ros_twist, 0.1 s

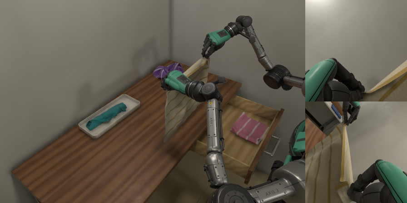R 591 -171 1160, 43 20 -88, 27 90 34, 0, tips 13 45 124, 23 46 124, 6 53 127, -10 43 56, -22 42 51. L 590 163 1172, 64 -11 -76, -75 13 -65, 0, tips 14 -43 125, 23 -50 126, 6 -48 125, -10 -43 56, -22 -42 51. Base. Camera 166 796 1708, 49 -61 -62, -80 -60 -4

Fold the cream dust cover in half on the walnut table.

right_twist: {linear: {x: 0.000, y: 0.000, z: 0.000}, angular: {x: 0.00, y: 0.00, z: 0.00}}
right_gripper: {position: 0.000}
right_thumb: {thumb_x: 0.000, thumb_y: 0.000, thumb_z: 0.000}
right_index: {index_x: 0.000, index_y: 0.000, index_z: 0.000}
right_middle: {middle_x: 0.000, middle_y: 0.000, middle_z: 0.000}
right_ring: {ring_x: 0.000, ring_y: 0.000, ring_z: 0.000}
right_little: {little_x: 0.000, little_y: 0.000, little_z: 0.000}
left_twist: {linear: {x: 0.003, y: -0.003, z: 0.001}, angular: {x: 0.00, y: 0.00, z: 0.00}}
left_gripper: {position: 0.000}
left_thumb: {thumb_x: 0.000, thumb_y: 0.000, thumb_z: 0.000}
left_index: {index_x: 0.000, index_y: 0.000, index_z: 0.000}
left_middle: {middle_x: 0.000, middle_y: 0.000, middle_z: 0.000}
left_ring: {ring_x: 0.000, ring_y: 0.000, ring_z: 0.000}
left_little: {little_x: 0.000, little_y: 0.000, little_z: 0.000}
cmd_vel: {linear: {x: 0.000, y: 0.017}, angular: {z: 0.00}}
